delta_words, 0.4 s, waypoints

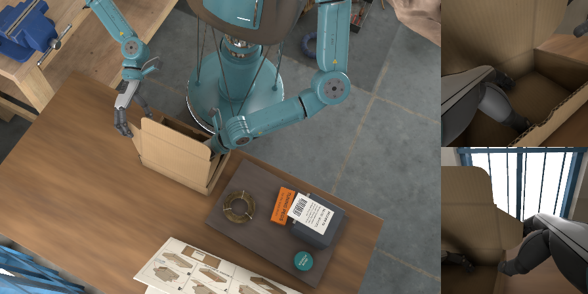R -199 1119 526, 38 68 -62, -68 -26 -69, 62, tips 15 9 124, 21 87 125, 4 86 125. L -67 1233 473, -43 86 26, 61 6 79, 89, tips 16 6 124, 21 -98 126, 5 -98 125. Base. Camera 1252, 3 92 38, 100 -3 0

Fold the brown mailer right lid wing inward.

R right 56 up 2 near 13 cw 2 tipleft 1 close 4t500500500i500495501m500499500 L right 1 down 7 away 1 tipaway 0 close 16t498494500i499501500m499499500 B500500500
